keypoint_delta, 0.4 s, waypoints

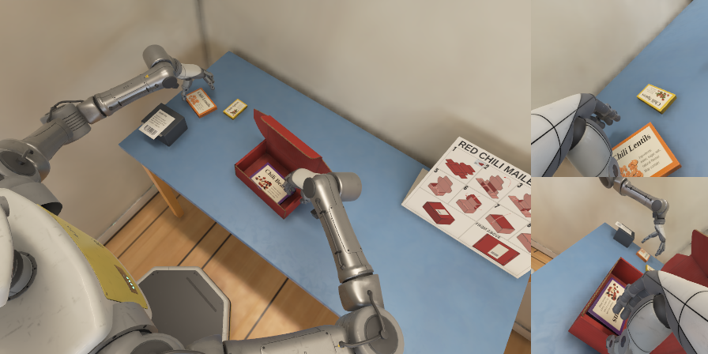R 131 911 397, 0 100 0, -71 0 70, 32, tips 15 26 134, 24 75 135, 6 75 135, -12 75 132. L -233 954 854, 0 100 -1, -80 0 -59, 104, tips 9 9 133, 25 -111 135, 6 -114 134, -11 -115 130. Base. Camera 1828, 3 89 45, 100 -3 0

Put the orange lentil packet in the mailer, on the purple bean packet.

R500500500503500497497500503t500499501i501501500m500500500 L501561499498501503499500501t500503499i500498499m500500501r500500500 B500500500
